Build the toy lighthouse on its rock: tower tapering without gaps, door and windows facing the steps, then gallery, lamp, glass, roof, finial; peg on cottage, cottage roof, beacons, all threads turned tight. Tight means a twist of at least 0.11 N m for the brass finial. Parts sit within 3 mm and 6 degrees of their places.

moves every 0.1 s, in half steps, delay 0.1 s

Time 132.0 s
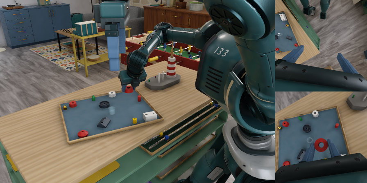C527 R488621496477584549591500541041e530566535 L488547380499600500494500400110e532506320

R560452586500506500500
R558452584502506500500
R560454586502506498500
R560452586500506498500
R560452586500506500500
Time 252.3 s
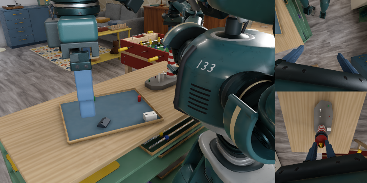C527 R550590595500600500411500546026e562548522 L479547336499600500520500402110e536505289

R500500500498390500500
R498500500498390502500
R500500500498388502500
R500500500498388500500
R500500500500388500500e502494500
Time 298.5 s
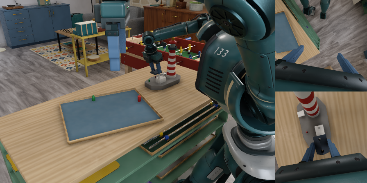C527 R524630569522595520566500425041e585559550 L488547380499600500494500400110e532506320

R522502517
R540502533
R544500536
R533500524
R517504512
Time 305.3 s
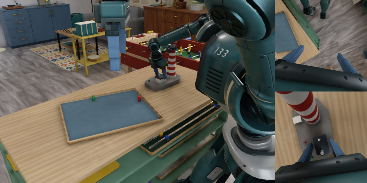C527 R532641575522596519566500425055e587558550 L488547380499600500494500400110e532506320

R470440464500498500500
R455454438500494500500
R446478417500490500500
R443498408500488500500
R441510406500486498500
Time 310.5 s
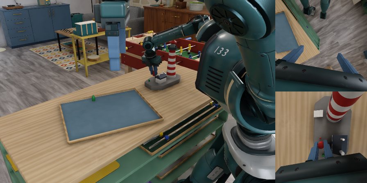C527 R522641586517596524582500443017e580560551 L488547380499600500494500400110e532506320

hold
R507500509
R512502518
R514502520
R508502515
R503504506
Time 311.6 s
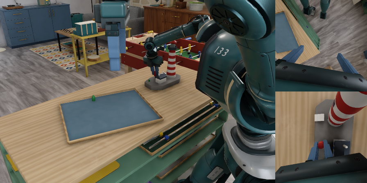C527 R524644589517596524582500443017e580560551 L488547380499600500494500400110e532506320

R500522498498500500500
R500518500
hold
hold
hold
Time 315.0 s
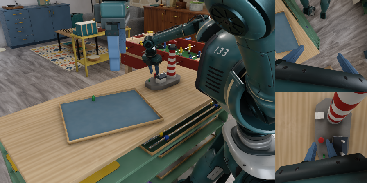C527 R522638587516596524583500444031e580560551 L488547380499600500494500400110e532506320

R434458450500468500500
R414486441500454500500
R407502436498448498500
R407506436498446500500
R409508437500446500500
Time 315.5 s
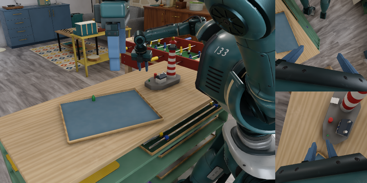C527 R503630572508596528597500475031e574562551 L488547380499600500494500400110e532506320

R409508437500446500500
R407508436500448500500
R407508436500448502500e435516486
R407508436498448502500e434514482
R407508436498448500500e434514478
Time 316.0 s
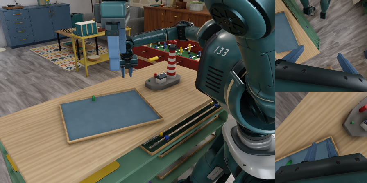C527 R479632556493596529597500523031e559567548 L488547380499600500494500400110e532505320

R407508434500446500500e434512476
R407508434500446500500e435512472
R409510435500446500500
R411516435498448500500
R413528435498446502500
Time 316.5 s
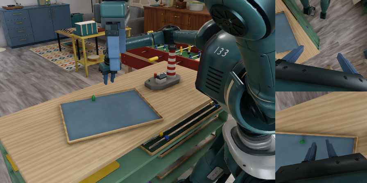C527 R455634538482596522575499566031e541571541 L488547380499600500494500400110e532506320

R424536443500450502500
R443536455500460502500
R463526473500474502500
R483512488
R496504498500498500500
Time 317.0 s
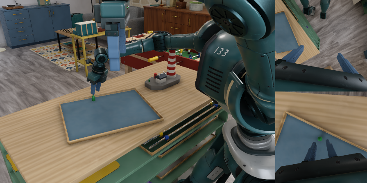C527 R440642527474596514548500587031e528576531 L488547380499600500494500400110e532506320

hold
hold
R489522505
R481546508
R483556506
R492546503
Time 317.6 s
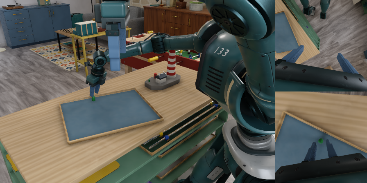C527 R438646528475596514548500587031e525578528 L488547380499600500494500400110e532506320

R500528500
hold
hold
R500500502500500500469
hold
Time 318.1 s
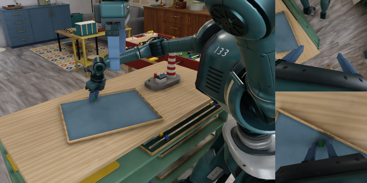C527 R437653528475596514549500587031e524581526 L488547380499600500494500400110e532506320

hold
hold
hold
hold
hold
hold
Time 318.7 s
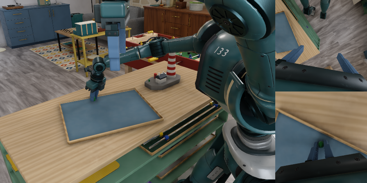C527 R437653528475596514549500587018e524581526 L488547380499600500494500400110e532506320

hold
hold
R500468500
R500432500
R502402502
R508396503e513454524
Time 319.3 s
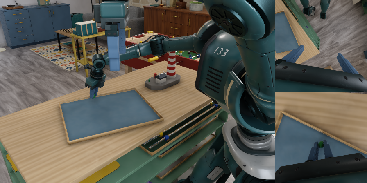C527 R437646528474596514549500587017e525579528 L488547380499600500494500400110e532506320

R532408518e534456538
R562434536e562466554
R589466551e585476563
R598488556
R602502557
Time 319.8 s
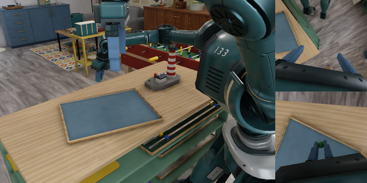C527 R448626534474595514548500587017e537569539 L488547380499600500494500400110e532506320

R602502557
R602502557
R602502557
R600500556
R600500556
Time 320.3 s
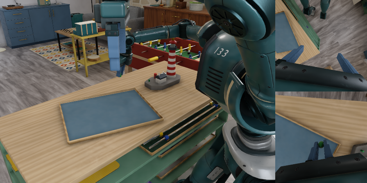C527 R474626549474596514549500587017e563565550 L488547380499600500494500400110e532506320

R600500556
R600502556
R600506556
R598514554
R589536549
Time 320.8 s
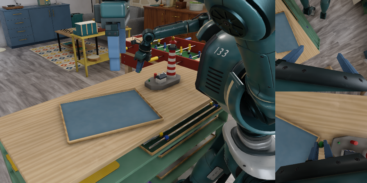C527 R500627564474596514549500587017e588557550 L488547380499600500494500400110e532506320

R574558541
R551566528
R528558516
R511534507
R504512502
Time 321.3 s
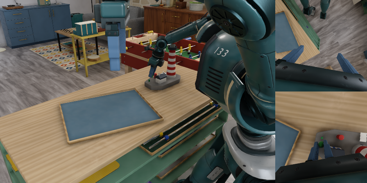C527 R517640574474596515549500587017e596553548 L488547380499600500494500400110e532506320

hold
hold
R489500507498500500500
R480502512
R478502513
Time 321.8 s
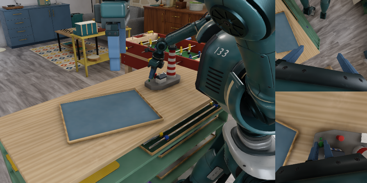C527 R516641575474596514549500587017e595554548 L488547380499600500494500400110e532506320

R485502510
R491502505
R498506502
R500510500
R500514498
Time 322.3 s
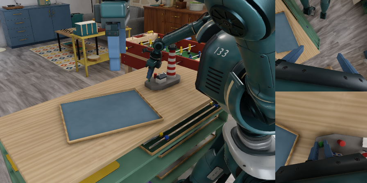C527 R513643577474596514549500587017e592555549 L488547380499600500494500400110e532506320

R500516498
R502518498
R500518500
R500516500
hold
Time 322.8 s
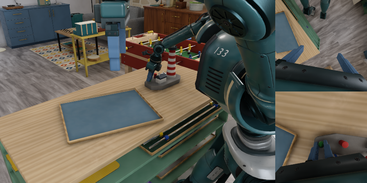C527 R513647576474596514549500587017e590556550 L488547380499600500494500400110e532506320

hold
hold
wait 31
R500504500500500498514
hold
hold
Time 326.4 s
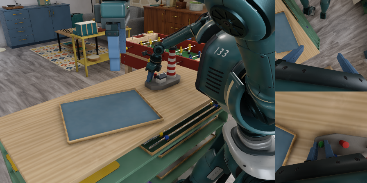C527 R513648576475596514549500587026e590556550 L488547380499600500494500400110e532506320

hold
R502498500
R506478497
R513450493
R519422492502504502500e554480486
R521406496502508504500e560486483
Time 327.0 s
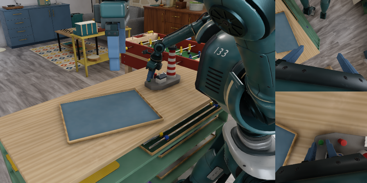C527 R515643576475596514549500587031e592555549 L488547380499600500494500400110e532506320

R510418515507526509500e546488485
R495440538512544514500
R486460551516556516500
R485466557518558516500
R487468557520558515500
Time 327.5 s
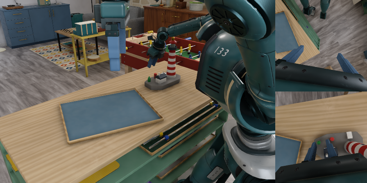C527 R516624582472592529571499570031e601552546 L488547380499600500494500400110e532506320

R487468557520558515500
R487468557523558511500
R489468557525558509500
R491466555526558505500
R494466554526558503500
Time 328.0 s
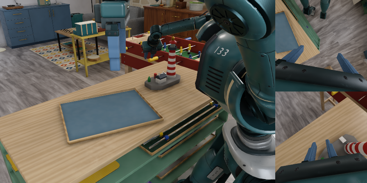C527 R513616596485581557597500526031e593554549 L488547380499600500494500400110e532506320

R494468552526556501500
R494470552526556499500
R496478550525558495500
R496488546523558493500
R495500540521552492500e395532485
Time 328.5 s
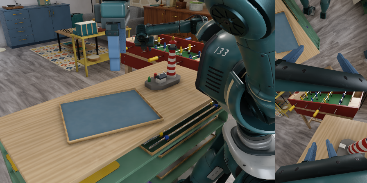C527 R512609610519566572597500474031e573562551 L488547380499600500494500400110e532506320

R496510536519546490500
R496514532517542490500
R497516522511534491500
R496514518509526493500
R499508510507516495500
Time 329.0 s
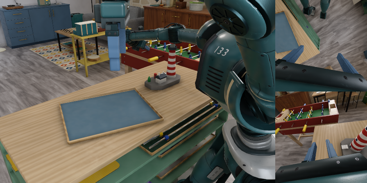C527 R511611619553553566578500437031e545570544 L488547380499600500494500400110e532506320

hold
hold
hold
hold
hold
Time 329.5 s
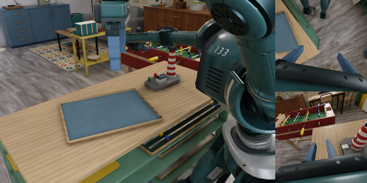C527 R511612620559550563573500432031e536572538 L488547380499600500494500400110e532506320

hold
hold
hold
hold
hold
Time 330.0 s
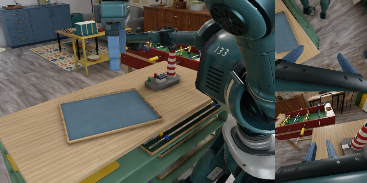C527 R511612620559550564573500432031e536572538 L488547380499600500494500400110e532506320

hold
hold
hold
hold
hold
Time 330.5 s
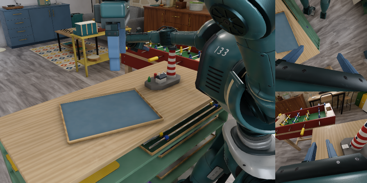C527 R511612620559550564573500432031e536572538 L488547380499600500494500400110e532506320

done
